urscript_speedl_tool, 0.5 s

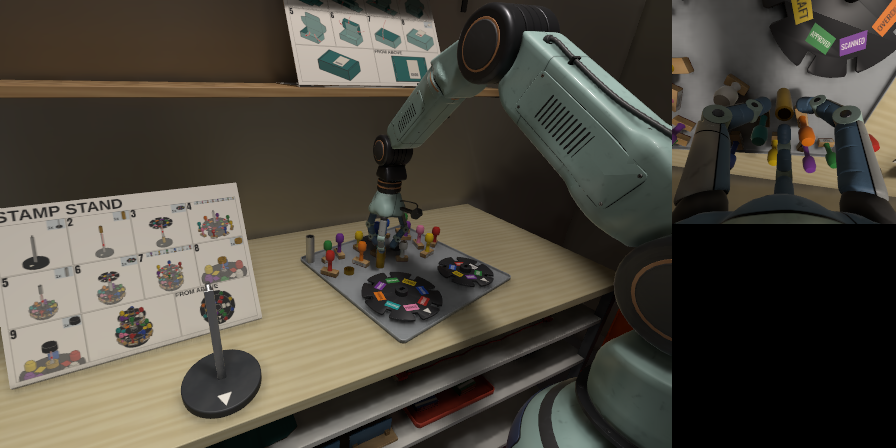R 139 417 801, 0 100 -2, -98 -1 -22, 34, tips 0 -25 146, 21 12 146, -21 13 146. Base. Camera 493, 1 41 91, 100 -3 0

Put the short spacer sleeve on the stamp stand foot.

speedl(in_tool([-0.001, 0.000, 0.046, 0.00, -0.01, 0.00]), a=5)
rq_move(239)
set_thumb([0.000, 0.013, -0.004])
set_index([-0.013, -0.007, -0.005])
set_middle([0.012, -0.007, -0.005])
set_base([0.000, 0.000, 0.000])
